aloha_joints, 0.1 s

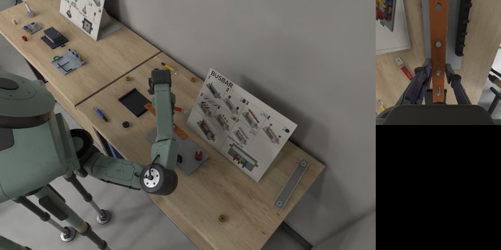R joints 55 107 -64 118 -62 103 -39, 592 56 108, 0 0 -100, -94 -34 0, 29. Torso joints 578. Base. Camera 368 -636 1086, 25 52 -82, 90 -43 0
[0.964, 1.866, -1.120, 2.067, -1.083, 1.798, -0.684, 0.24, 0.578, 0.000, 0.000, 0.000]

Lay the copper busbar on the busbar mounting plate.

[1.069, 1.873, -1.148, 2.016, -1.108, 1.800, -0.844, 0.15, 0.577, 0.000, 0.000, 0.000]
